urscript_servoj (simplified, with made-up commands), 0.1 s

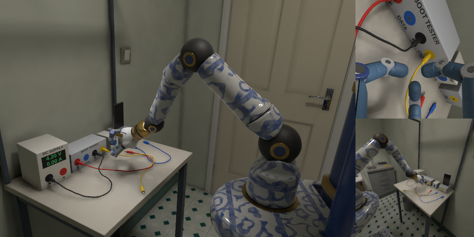R joints 14 44 -16 109 -26 -28 89, 638 -268 85, 74 -27 -61, -2 -92 38, 21, tips 0 -19 133, 16 9 133, -16 9 132. Torso joints 542. Base. Camera 288 668 564, 8 -94 -33, -99 -11 5
servoj([0.2461, 0.7619, -0.2838, 1.9063, -0.4495, -0.4802, 1.5582])
rq_move(217)
set_thumb([0.000, -0.019, 0.133])
set_index([0.016, 0.009, 0.133])
set_middle([-0.016, 0.009, 0.132])
set_torso([0.542])
set_base([0.000, 0.000, 0.0000])

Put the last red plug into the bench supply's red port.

servoj([0.4163, 0.7472, -0.2447, 1.9156, -0.7071, -0.5382, 1.6410])
set_index([0.016, 0.010, 0.133])
set_base([0.000, 0.000, -0.0001])
